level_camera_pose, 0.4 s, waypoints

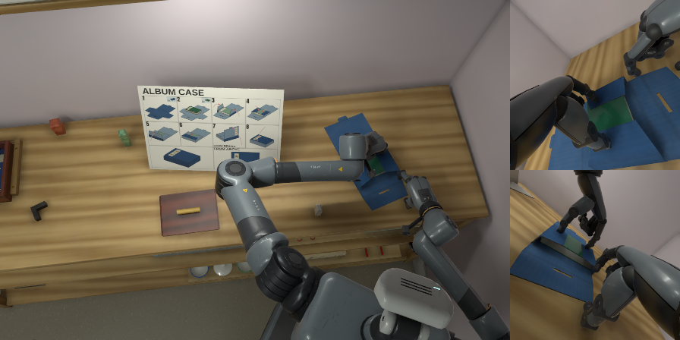R 475 1408 514, -6 92 40, -15 -40 90, 37, tips 17 10 114, 27 83 116, 6 44 75, -13 40 67. L 370 1386 613, 1 100 1, -80 1 -60, 45, tips 16 -4 125, 27 -88 126, 6 -44 70, -13 -40 62. Base. Camera 2209, 0 93 38, 100 0 0
R619852378494592540485460590037t500500500i500500500m500500500r500500500 L592847403501600501420501440045t500500500i500500500m500500500r500500500 B500500500

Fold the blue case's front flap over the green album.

R618853381494592540485460590038t500499500 L592849403500600501420501440049t500503499i500497499m500500497r500499497
